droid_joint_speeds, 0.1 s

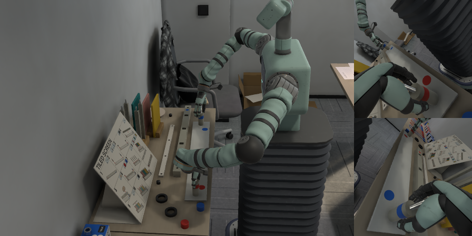R joints 42 81 -74 112 105 -29 -34, 364 -278 79, 0 -1 -100, 42 91 -1, 43, tips 13 11 105, 18 67 106, 4 67 105. L joints 38 74 -62 99 132 -64 -68, 356 292 76, -1 1 -100, 15 99 0, 43, tips 13 -12 105, 18 -67 105, 3 -67 105. Torso joints 330. Base. Camera 246 1645 1146, 11 -86 -49, -99 -10 -4

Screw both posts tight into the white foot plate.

[0.12, -0.38, 0.27, -0.64, 1.37, -1.70, -1.69, 0.46, 0.000, 0.000, 0.000, 0.000, 0.000, 0.000, 0.000, 0.000, 0.000, -0.06, 0.49, -0.45, 0.64, -0.97, 1.93, 1.16, 0.47, 0.000, 0.000, 0.000, 0.000, 0.000, 0.000, 0.000, 0.000, 0.000, 0.000, 0.000, 0.000, 0.00]
